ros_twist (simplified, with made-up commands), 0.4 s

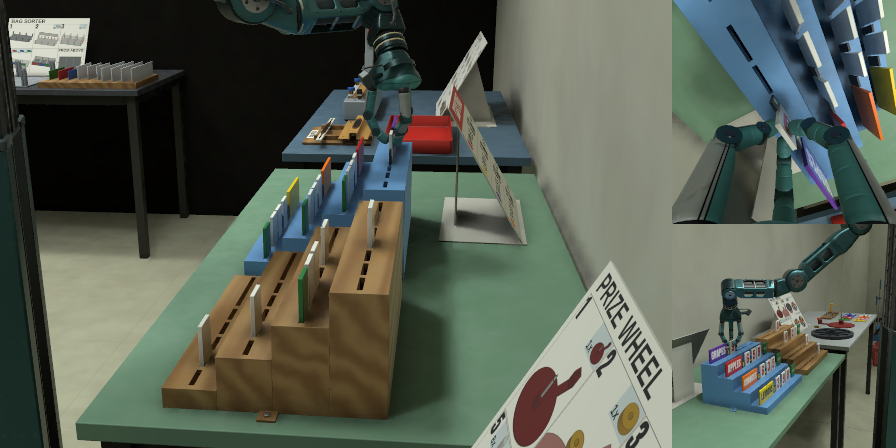R 597 64 201, 1 1 -100, -18 98 1, 13, tips 0 -15 152, 12 7 151, -13 7 153. Base. Camera 143 -1437 519, 21 93 -30, 97 -22 -1

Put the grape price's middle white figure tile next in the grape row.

twist: {linear: {x: -0.012, y: -0.031, z: 0.046}, angular: {x: 0.00, y: 0.00, z: 0.00}}
gripper: {position: 0.033}
thumb: {thumb_x: 0.000, thumb_y: -0.022, thumb_z: 0.000}
index: {index_x: 0.020, index_y: 0.012, index_z: 0.002}
middle: {middle_x: -0.019, middle_y: 0.011, middle_z: -0.001}
cmd_vel: {linear: {x: 0.000, y: 0.000}, angular: {z: 0.000}}
